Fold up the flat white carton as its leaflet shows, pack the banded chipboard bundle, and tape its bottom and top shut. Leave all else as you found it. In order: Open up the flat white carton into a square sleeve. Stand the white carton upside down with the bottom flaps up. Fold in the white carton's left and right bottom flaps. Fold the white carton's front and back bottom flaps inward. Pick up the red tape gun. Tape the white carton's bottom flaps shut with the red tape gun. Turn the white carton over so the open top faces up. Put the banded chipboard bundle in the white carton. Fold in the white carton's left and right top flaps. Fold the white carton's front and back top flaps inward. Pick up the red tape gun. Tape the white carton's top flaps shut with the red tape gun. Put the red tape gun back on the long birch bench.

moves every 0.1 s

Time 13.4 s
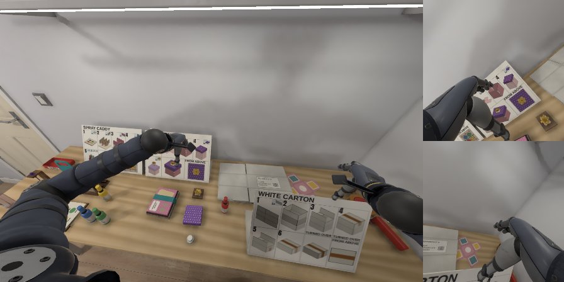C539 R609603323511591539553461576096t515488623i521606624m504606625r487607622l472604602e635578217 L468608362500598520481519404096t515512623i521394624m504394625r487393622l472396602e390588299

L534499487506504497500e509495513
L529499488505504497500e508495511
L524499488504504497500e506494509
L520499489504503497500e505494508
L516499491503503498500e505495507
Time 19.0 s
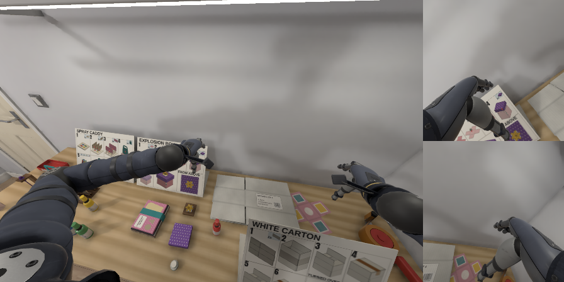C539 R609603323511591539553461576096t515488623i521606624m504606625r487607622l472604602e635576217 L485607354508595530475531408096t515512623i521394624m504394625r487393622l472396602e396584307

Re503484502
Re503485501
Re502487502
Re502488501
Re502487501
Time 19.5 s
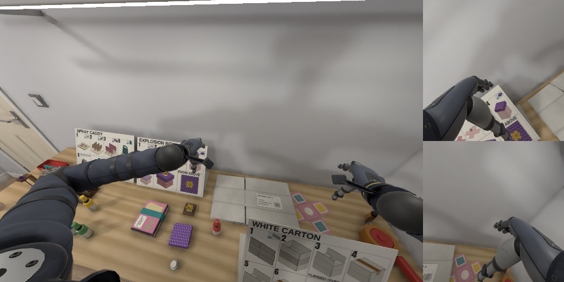C539 R609603323511591539553461575096t515488623i521606624m504606625r487607622l472604602e637568218 L485607354508595530475531408096t515512623i521394624m504394625r487393622l472396602e396584307

Re502487501
hold
Re501491501
hold
hold
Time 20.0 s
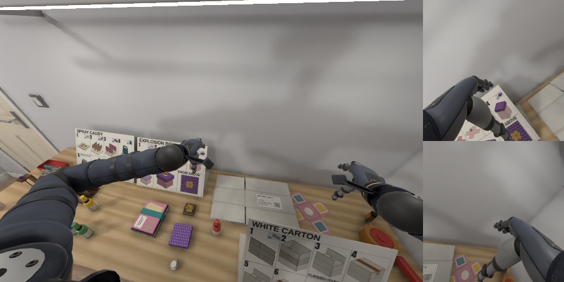C539 R609604323511591539553461575096t515488623i521606624m504606625r487607622l472604602e637563218 L485607354508595530475531408096t515512623i521394624m504394625r487393622l472396602e396584307

hold
hold
R499504503499503502500 L502506499499499501500t500496501i500504501m500505500r500505500l500503502
R498510507498507505500 L504513498499498501500
R497517511496511507500 L507521497498497502500i500506501m500505500r500505500l500503502
R496521514495514509500 L509527496497496503500t500493500i500506500m500505500r500505500l500504502
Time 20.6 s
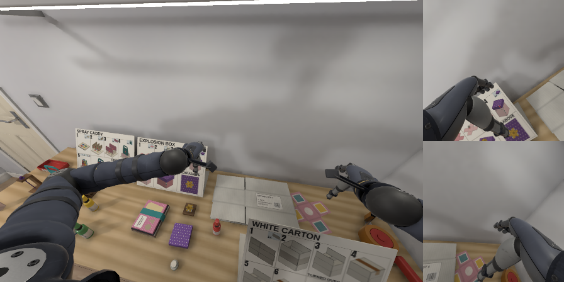C539 R608608325509593535562467571096t515488623i521606624m504606625r487607622l472604602e637566225 L487612353506596528477529407094t515508624i521399625m504399625r488398622l472399604e399588308

R496522515495515510500 L510529495497496503500t500494500i500505500m500505500r500505500
R497523515495515510500 L509529495498496503500t500495500i500504500m500505500r500505500l500503501
R496522514495515510500e492508531 L509529495498496503500t500494500i500505500m500505500r500505500l500501501
R496522514495515510500e491508529 L509529494497496503500t500494500i500505500m500505500r500505500
R497522514495515510500 L509528495497496503500t500494500i500504500m500505500r500505500l501506503
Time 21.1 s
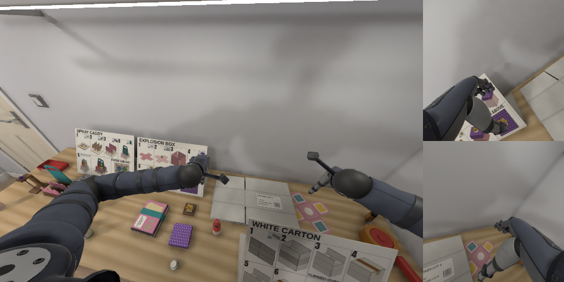C539 R606620333499597525584488552096t515488623i521606624m504606625r487607622l472604602e633572242 L492628350498597523483523404076t515498624i521408625m504407625r488406622l472402606e408597309

R497523513495515510500 L509528496497496503500t500494500i500505500m500505500r500505500l500501500e516512502
R497523512495515510500 L508529496497496504500t500495500i500505500m500505500r500505500l500502501
R497525512495516510500 L506530497498496503500t500495500i500505500m500505500r500505500l500504502
R496534514494516508500 L504535498499497502500t500495500i500505500m500505500r500505500l500512502
R495545514493516505500 L503539499499499502500t500495500i500505500m500505500r500505500l500503501
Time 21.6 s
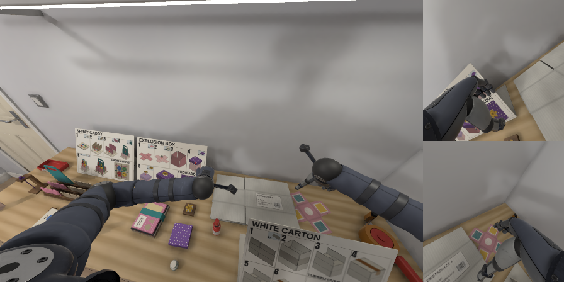C539 R604632339488598518596507528096t515488623i521606624m504606625r487607622l472604602e625580255 L495643349492598519488518402062t515491624i521415625m504414625r488413622l472408608e415604308

R494550514492516503500e473520531 L501542501t500495500i500505500m500505500r500505500l500506500e505511493
R495552514491516503500e470520531 L499543502499500501500t500496500i500505500m500505500r500505500l500505500e504509493
R496552513491516503500e466521530 L498542503t500496500i500505500m500505500r500505500l500506500e505511493
R496551512492516503500e462521529 L498541502500500501500t500496500i500505500m500505500r500505500l500505500e506512492
R497541509494513502500 L499533501500500501500t500496500i500505500m500505500r500505500l500505500e506509494
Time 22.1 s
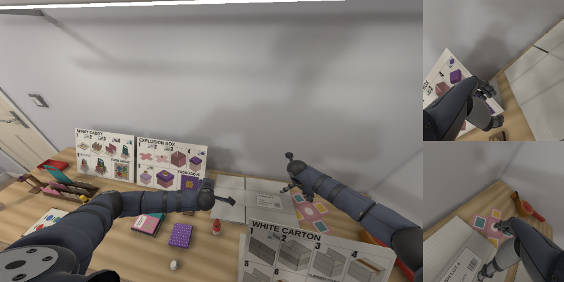C539 R601660346484599506599516496096t515488623i521606624m504606625r487607622l472604602e608591271 L495666349489598517488516402048t515485624i521422625m504421625r488421622l472418609e418610303

R498529506496510501500 L499524501t500496500i500505500m500505500r500505500l500506500
R500514503498505500500 L499512501t500496500i500505500m500505500r500505500l500505500
R500504501 Lt500496500i500505500m500505500r500505500l500505500
R501500500500500500500 Lt500496500i500505500m500505500r500505500l500505500
Lt500496500i500505500m500505500r500505500l500505500
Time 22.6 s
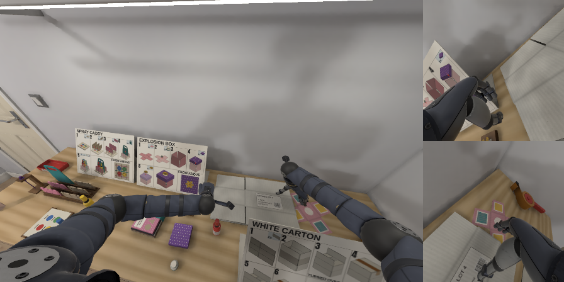C539 R601671348483598503597517483096t515488623i521606624m504606625r487607622l472604602e600595276 L495675350488598517488516402033t515478624i521431625m504430625r488430622l472428609e420612302

Lt500496500i500505500m500505500r500505500l500505500
Lt500496500i500505500m500505500r500505500l500505500
Lt500496500i500506500m500505500r500505500l500505500
Lt500496500i500506500m500505500r500505500l500505500
Lt499495500i500506500m500505500r500505500l500505500
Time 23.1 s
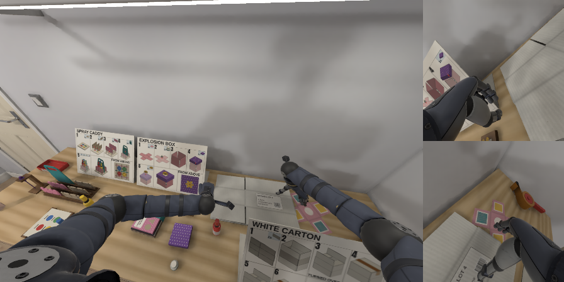C539 R601671348483598503597517483096t515488623i521606624m504606625r487607622l472604602e600594276 L495675350488598517488516402019t516473624i521440626m504438625r488438622l472436609e420612302

Lt499495500i500506500m500505500r500505500l500505500
Lt500495500i500506500m500505500r500505500l500505500
Lt500495500i500506500m500505500r500505500l501505500
Lt500495500i500505500m500505500r500505500l501505500
Lt500495500m500505500r500505500l500505500
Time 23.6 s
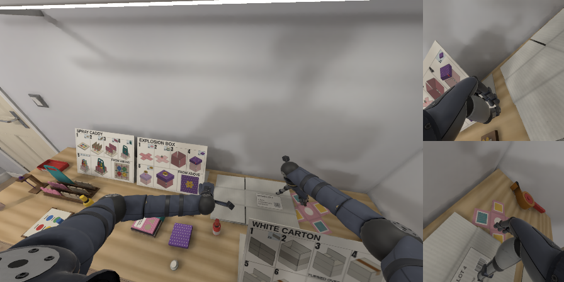C539 R601671348483598503597517483096t515488623i521606624m504606625r487607622l472604602e600594276 L495675350488598517488516402005t515466624i521447626m504445626r488445622l472443609e420612302

Lt500495500m500504500
Lt500495500l500502500
Lt500494500
Lt501493498i500503499m500502499
Lt501487495i500507497m500503498
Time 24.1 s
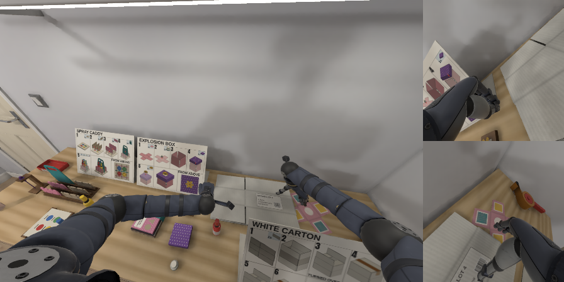C539 R601671348483598503597517483096t515488623i521606624m504606625r487607622l472604602e600594276 L495675350488598517488516402000t515460625i521449626m504450626r488449622l472447609e420612302

Lt502482493i499510496m500505498
Lt504473487i498514493m500507496
Lt504478490i498510495m500505497
Lt503485494i498506497m501502499
Lt504482492i497508496m501504498
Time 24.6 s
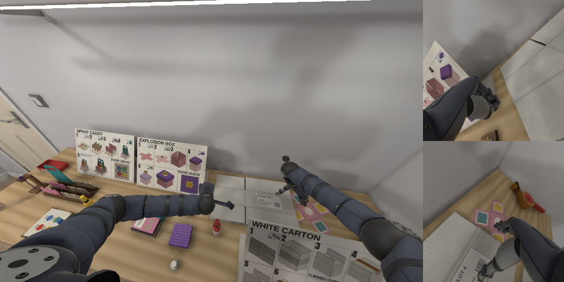C539 R601671348483598503597517483096t515488623i521606624m504606625r487607622l472604602e600594276 L495675350488598517488516402000t513456623i522451625m503451624r488449622l472447609e420612302

Lt507468481i498520490m501509495
R500503500 L500503500
R500508500 L501507501t507469482
R500514500 L501513502499500499500t507472483
R500519500 L501518504t507473484
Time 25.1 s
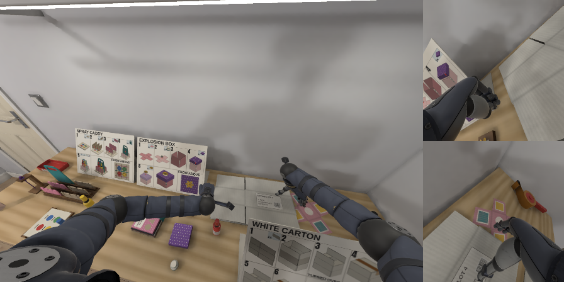C539 R601675348483598503597517483096t515488623i521606624m504606625r487607622l472604602e598596276 L495678350489598516488515402000t513451621i522450625m502451624r488449622l472447609e420613302

R500522500 L500521504499499499500t505483492i498513494m503505497
R500523500 L501522504499499498500
R498518500500501500500 L503518503t505482491i497514494m502506497
R494511501 L507510501t505477487i496516492m501508496
R492506502 L508504499t505476486i496518491
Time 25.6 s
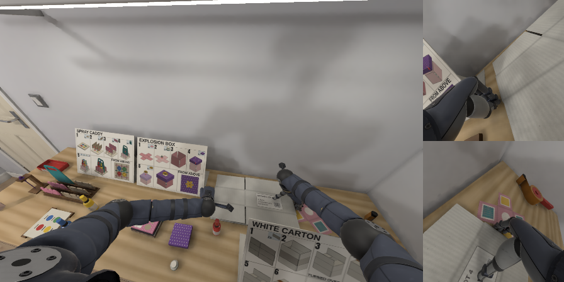C539 R599685349482598503597518483096t515488623i521606624m504606625r487607622l472604602e591600278 L497688352491598515489514402000t514451622i523450625m504450625r488449622l472447609e425617300

R493503501 L507502498t506474484i496519490m501509495e506500503
R494502500 L504501499t506473484
hold
Ri500497501m500497501
Ri500496501m500496501 L502500499t506480489i498514493m502508496
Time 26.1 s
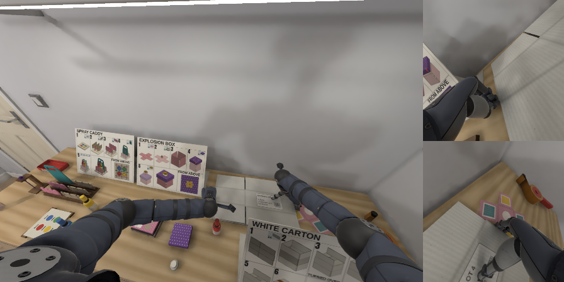C539 R598685349484599503597517483096t515488623i521608623m504609625r488608621l472604602e590600279 L498688352490598515490514402000t513450621i521452624m503450625r488449622l472447609e426616301

Rr500498501
Ri499496502m500495501 Lt506479488
R496500501i499496502 Lt506477487i498516492m501509495
R495499501i499495502m500495501 L503501499t506476486
R493497501m500495501r500498500
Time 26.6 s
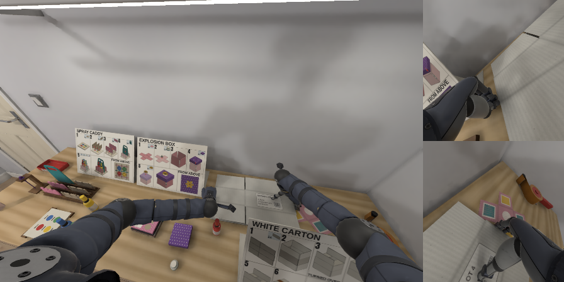C539 R598685349484599502597517483096t515488623i521608623m504608625r488608622l472604602e590600279 L498688352490598515490514402000t513451621i521452625m504450625r488449622l472447609e426616301

R492495501i500494502r500497500 L504500499t506475486
R490494502m500494501 L505500499t507475485i498517491
R489494503i500493502 L507500498i499517492
R487495503 L508500497
R485496503i499492503m499492502 L511500497i498516492
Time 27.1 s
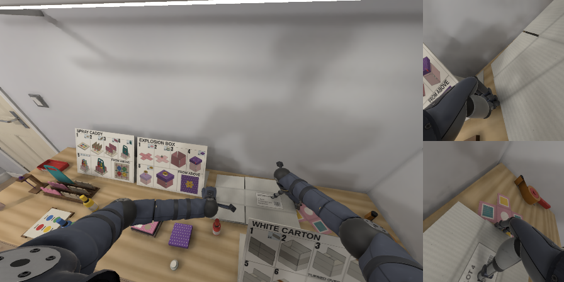C539 R597682349484599503597516482096t515488623i522609623m504609625r488609621l472604602e591599279 L498688352489598515490514402000t513450621i521452624m504449625r488449622l472447609e427617301

R484497503i499491503r500495502 L511500497t506478488i499514493m501509495
R483499504i499489504m499490502 L512500496
R484500504m499488502r500492503 L513500496t506477487i499514492
Ri499485505m499486502 Lt507476486i498515492m501510495
Ri499484506m499485502r500489503 Lt507474484i499517491m501511494
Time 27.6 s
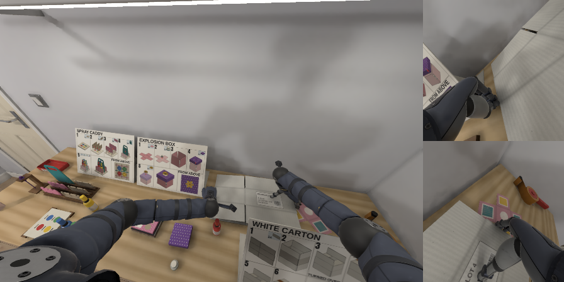C539 R596681349485599502597515482096t515488623i522612622m504612624r488612620l472604602e591599279 L498688352488598516491515402000t513450621i520453624m505449625r488449622l472447609e427617301

Ri498482506m500484502r500489503 L513501496499502497500
Ri498482506m500483502r499488503 Lm499511494
Ri499481506m500483502r499488503
R484499503501499503500i499481506m499482502r500488503 L512500496
R483496503i499481506r500488503 L511500496500502497500
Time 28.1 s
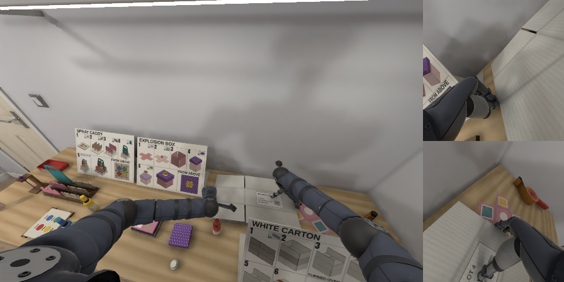C539 R596680349486599502597514483096t515488623i521609623m504609625r487609621l472604602e592599279 L498688353489598515491514401000t511450621i520453624m502449625r488449622l472447609e427617301

R483492502501498504500i499480505m499483501r500488503 L510501496500502496500t508476486i499515492
R482489501500497504500m500483501e507494498 L509501496500502495500m503510495
R481485499500495504500i499481505e511493497 L508501496500503494500
R480482496500493503500i499481505m500484502e515493494 L508501495500504494500t508474485i498515492m503511495
R478479493500491504500 L507500495501504494500m501511494
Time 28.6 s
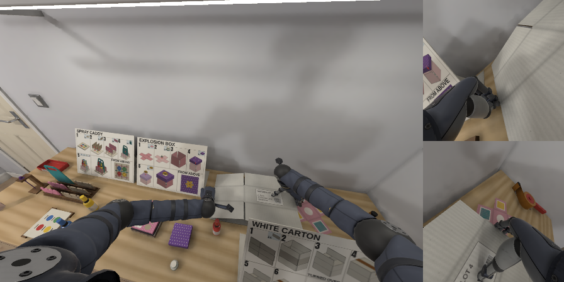C539 R595673348486599502598514489096t515488623i521606624m504605625r487604622l472604602e599596276 L497688353494598517490517402000t513450621i521454624m504448626r488449622l472447609e424616300

R476476492500489504500 L506500496501503494500
R472473491500487504500r500496501 L505500496501503492500t507474484m500512494
R469471490499486504500m500489501r500498500 L505500497501503490500t507479488i498513494m503510496
R466472491499487504500m500490501r500501500 L504500497501503488500i498512494m503509496
R463476494499488503500m500492501r500507499 L503500497501504485500t506481489m503509496
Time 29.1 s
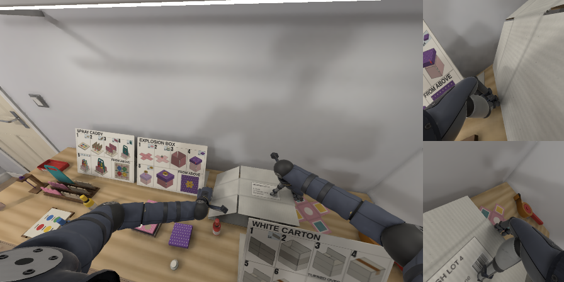C539 R585656343486599499598514510096t515488623i520604625m503600626r487599623l472604602e607591273 L496688353508598520489521403000t513449621i521454624m503449625r488449622l472447609e417616298

R460480498499490503500m501494501r500508498e495494508 L504500498501505485500t506482490i498511494m502509496
R458484501499493504500i500485504m501496501e489495513 L504500498502504487500t506479488i497512494m502509496
R457488504498496504500i501485504m500498501e483497516 L505501498502502490500t506475485i497514493m502511495
R457492507i501487503m500501500e477500518 L505501498500500495500
R464493511i501495501m500508499e475500518 L504501499
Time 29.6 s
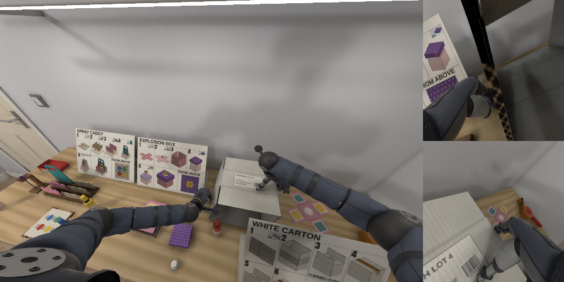C539 R566645345484599497597516520096t516485622i520594627m504598627r487607621l472604602e601588280 L497687352526594523489526404000t514450621i522455624m506448626r488449622l472447609e412616293

R472497514499501502500t499503501i501499500m500508499e475500517 L503501499500500499500
R482501515500504501500t499503501i501503499m500506499 Lt506476485
R491505513500505500500t500503501i501505499 Li497514493m498512494
R497510509500504500500i501506499 Li497514492
R499515505i500508498 Lt505477486i497513493
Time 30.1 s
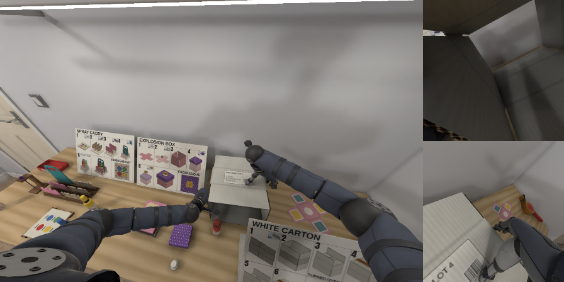C539 R556646351482598497597518514096t510484621i521599626m504606625r487607621l472604602e590588286 L497687352527594523489526404000t513450621i522455624m505448626r488449622l472447609e412616293

R500517502t506506503i500507498 Lt506478487i498512493m500511494
R502517501t507511505 Lt506476486i498513493
R503515500t508517507 Lt506475484i498514492m500512493
Rt508522509 Lm500512494
Rt509527511
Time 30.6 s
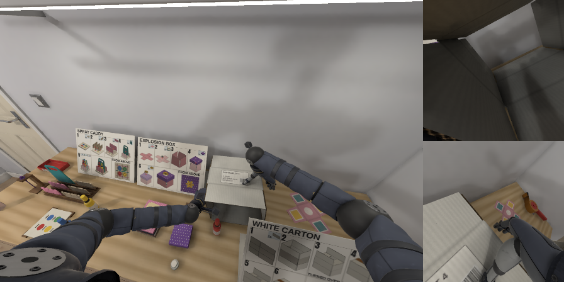C539 R556649352479598498597521514096t511473616i522605624m504606625r487607621l472604602e590590286 L497687352527594523490526404000t512448620i520455623m501448625r488449622l472447609e412616294

Rt510529511 Lt508476486
Rt510532511
R505511500t510534511 L499497497500500498500
R508511500t511537511 L494490490500501495500t507478487i499514493
R512512499t511538510 L489483482501502491500t507482490i499511495m503510496e472491487
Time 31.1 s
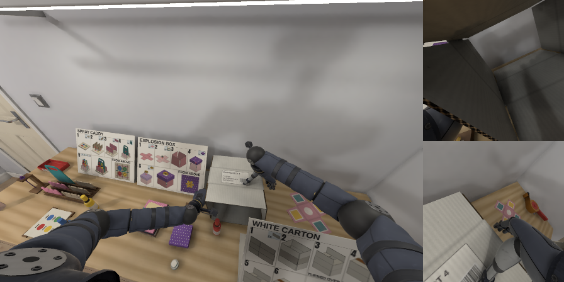C539 R556648352478598497596522515096t512476618i522605624m504606625r487607621l472604602e591590286 L497686351530593523490527404000t512448620i520455623m502448625r488449622l472447609e409616292

R514513499t512539510 L486477475503502487500t507480489i499512494m503510495e465489480
R515513499 L486475470506502485500t506481489i499512494e465491473
R514515499t513538509 L489476469508503485500t506481490
R511516500t514537508 L500482475506502486500t507479487i499513493m502511494
R508516500t514537508 L513489485502500488500t507478487
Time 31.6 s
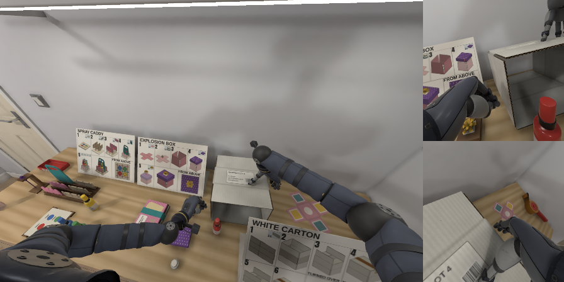C539 R561647352477597498596523515096t512481620i522605624m504606625r487607621l472604602e595589285 L491672336552580529493538408000t512449621i520455624m503448626r488449622l472447609e393611280

R506517501t515537507 L522495495498498489500t507477486i499514493
L526499501494496489500t507475485i499514492m502512494
Rt516536507 L526500506493496489500
Rt518534506 L527500511493498489500e517511505
L527500515495501491500e518509509
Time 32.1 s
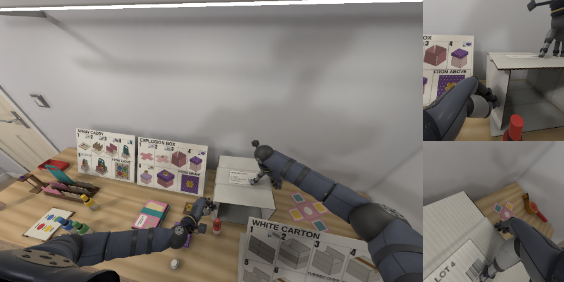C539 R562646352477597498596523515096t510488623i522605624m504606625r487607621l472604602e596589285 L504669334568569527506531405000t512449621i521456623m504447626r488449622l472447609e401619278

Rt520531505 L527501517499502494500t507475485e519509509
L524501517502502497500
Rt521530504 L519502514502502500500
Rt522530504 L513502511502502501500
Rt523529504
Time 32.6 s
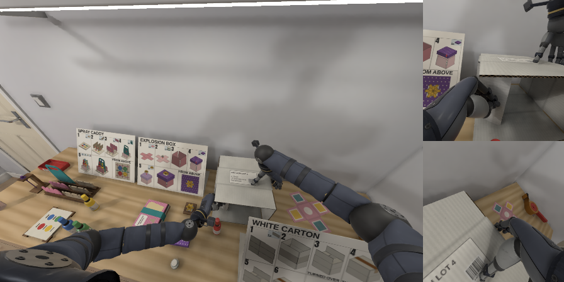C539 R562646352477597497596523515096t511490623i522605624m504606625r487607621l472604602e596589285 L514669338572565526505532405000t513449621i521455623m504448626r488449622l472447609e409622282

Rt523528503
hold
Rt521528503
R502517503t521528503 L500503504
R503510504 L496502502499500501500
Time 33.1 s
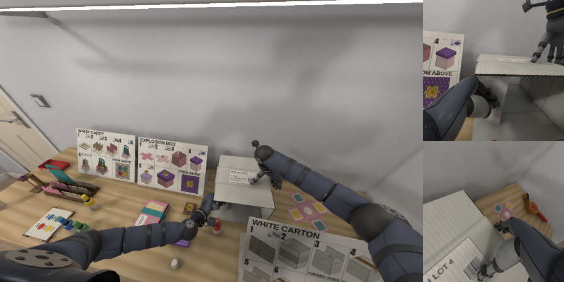C539 R562646352477597497596523516096t516489623i522605624m504606625r487607621l472604602e596589285 L514669339572564526505533406000t513449621i521455623m504448626r488449622l472447609e408622282

R507500504500501493500 L489502498498499501500
R512490501500498494500t512526503e506489502 L483501494498499502500
R521488494500493495500t509519502 L481500492499499503500
R532491486500487496500t497507501i500499500r500499500 L482499492501500505500
R540494481500484498500t484491499i499500500m500495500r500495500l500497502 L485499492503501506500
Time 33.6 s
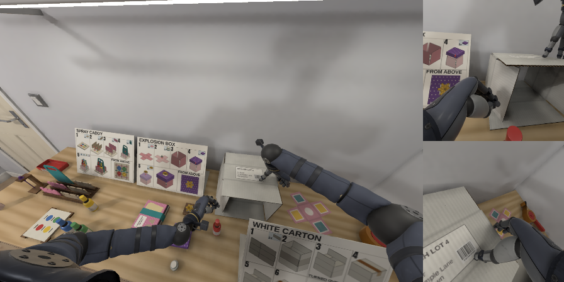C539 R570641348482598495595518526077t535513627i521605625m504606625r487606621l472604602e604584279 L505669333568568526505532405000t513449621i521455623m504447626r488449622l472447609e401618277

R544496480500483499500t481486498r500495500 L487500494504501506500
R537499486501482499500t486488497m500495500r500495500l500497502 L487501497504501506500
R524502493503482499500t493495498i500501500m500495500r500495500l500496502 L487502500504501507500
R514505497504483499500t497501499m500495500r500495500e517494481 L488502502504501507500
R510505499505483499500t499504500m500495500r500495500l500497501 L489502503504501507500
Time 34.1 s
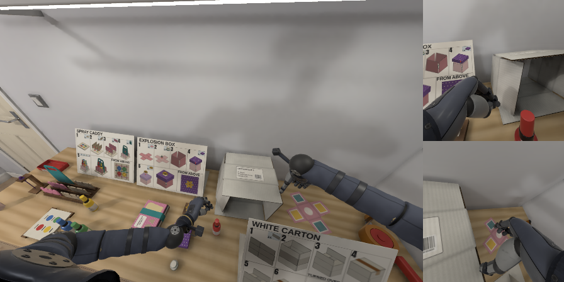C539 R587641342486599494581515557086t515501624i521605624m504598625r487598621l472599605e619581264 L498669332560574530498539408000t513449621i521455623m504447626r488449622l472447609e396615276

R509505500505483499500t500505500m500495500r500495500 L489502504504501508500e495493506
R508506500505483499500t500505500m500495500r500495500 L490502504503501508500
R508506501505483499500t500505500m500495500r500495500l501494503 L490501505503501507500
R508506501505483499500t500505500m500495500r500495500l501486504 L489502506503501507500
R507505501505485499500t500504500m500495500r500495500 L490502505503500506500
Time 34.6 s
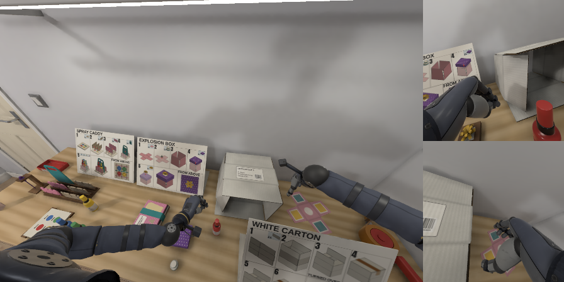C539 R591644343490599499558507581074t515508624i521605624m504590625r487590621l473591608e625580255 L491670335550580534491544411000t513449621i521455623m504447626r488449622l472447609e393612278

R506504501504489500500t500504500m500495500r500495500 L493501504502500505500
R504503500502494500500t500503500m500495500r500495500l500496500 L496501502501500503500
R502501500501498500500t500503500m500495500r500495500l500497500 L498500501501500501500
Rt500503500m500495500r500495500l500497500
Rt500503500m500495500r500495500l500497500
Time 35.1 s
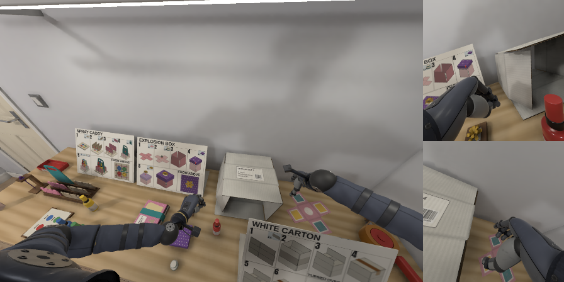C539 R593645343490599501549504587066t515513624i521605624m504582625r488582621l473580610e627580252 L489671336546581536489546412000t513449621i521455623m504447626r488449622l472447609e393611279

R500500500500500500500t500503500m500495500r500495500l500497500
Rt500503500m500495500r500495500l500497500
Rt500503500m500495500r500495500l500497500
Rt500503500m500495500r500495500l500497500
Rt500503500m500495500r500495500l500497500
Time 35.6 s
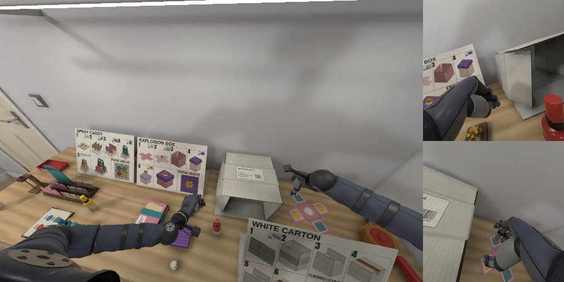C539 R593645343490599501549504587057t515517624i521605624m504574625r488574621l473576610e627580252 L489671336546581536489546412000t513449621i521455623m504447626r488449622l472447609e393611279

Rt500503500m500495500r500495500l500497500
Rt500503500m500495500r500495500l500496500
Rt500503500m500495500r500495500
Rt500503500m500495500r500495500l500496500
Rt500503500m500495500r500495500l500495500
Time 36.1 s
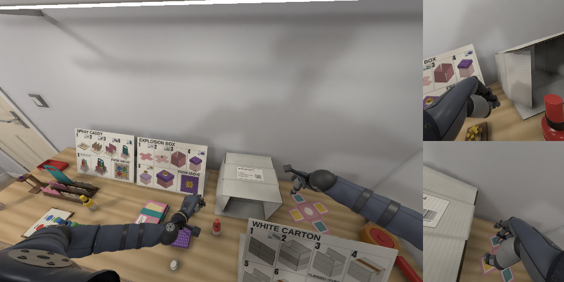C539 R593645343490599501549504587049t515522624i521605624m504567625r488566621l473571610e627580252 L489671336546581536489546412000t513449621i521455623m504447626r488449622l472447609e393611279

Rt500503500m500495500r500495500l500495500
Rt500504500m500495500r500495500l500494500
Rt500504500m500495500r500495500l500494500
Rt500504500m500495500r500495500l500494500
Rt500504500m500495500r500495500l500494500
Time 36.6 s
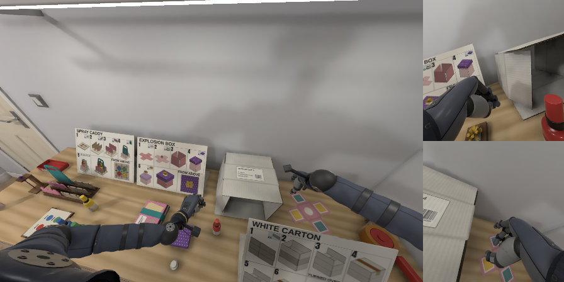C539 R593645343490599501549504587040t515527625i521605624m504559626r488559622l472561610e627580252 L489671336546581536489546412000t513449621i521455623m504447626r488449622l472447609e393611279

Rt500504500m500494500r500495500l500494500
Rt500504500m500494500r500495500l500494500
Rt500504500m500495500r500495500l500495499
Rt499504500r500497500
Rt499504500
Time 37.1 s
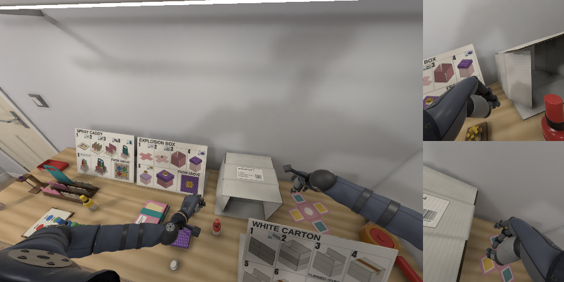C539 R593645343490599501549504587030t515533625i521605624m504551626r487551622l472553609e627580252 L489671336546581536489546412000t513449621i521455623m504447626r488449622l472447609e393611279

Rt500504500
Rt500505500
Rt500505500
Rt500505500
Rt500505500
